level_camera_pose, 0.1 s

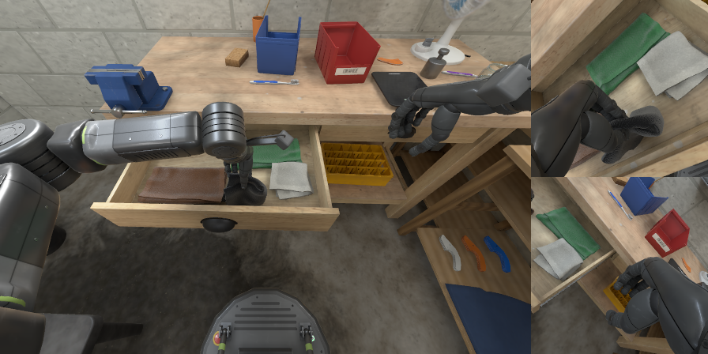R 273 266 279, -1 100 0, -31 0 95, 35, tips 15 22 124, 21 72 125, 4 72 125, -12 72 121, -28 75 109. L -52 429 302, 0 97 -24, -1 -24 -97, 4, tips 11 -30 125, 21 -48 125, 3 -48 126, -13 -47 121, -28 -49 110. Base. Head 0 46. Camera 1269, 0 81 59, 100 0 0
R568566320499600500469500595035t500500500i500500500m500500500r500500500l500500500 L487607325500597476499476403004t500500500i500500500m500500500r500500500l500500500 B500500500 E500500

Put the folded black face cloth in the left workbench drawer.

R568567320 L487607325500597476499476403000t508467487i498516492m502509495 E499500
